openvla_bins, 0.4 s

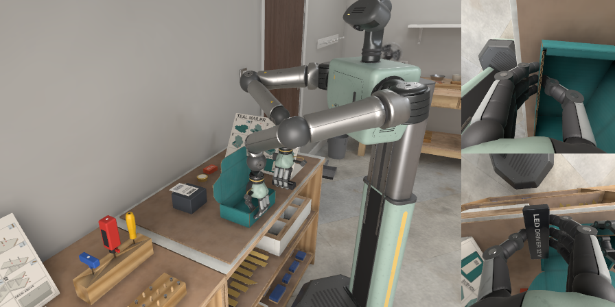R 238 128 1449, 4 92 40, -54 36 -76, 30, tips 0 -25 144, 23 24 146, 0 23 146, -23 23 146. L 109 245 1372, 4 92 39, -82 -20 54, 0, tips 0 10 144, 23 -5 146, 0 -5 147, -23 -5 146. Base. Camera 1654, -3 -92 -40

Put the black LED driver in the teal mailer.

128 128 128 128 128 128 31 128 128 128 128 128 128 128 128 128 128 128 128 131 125 133 129 123 126 0 128 128 128 128 128 128 128 128 128 128 128 128 128 128 128
